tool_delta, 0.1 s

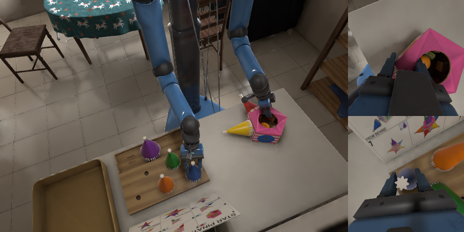R -8 988 344, 2 85 -53, -100 -1 -5, 49. L 388 1003 650, 40 91 -8, -20 0 -98, 54. Base. Camera 1094, -8 84 54, 100 10 0

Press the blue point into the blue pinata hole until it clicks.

R500500501500500500497 L500500500500500500490 B500500500
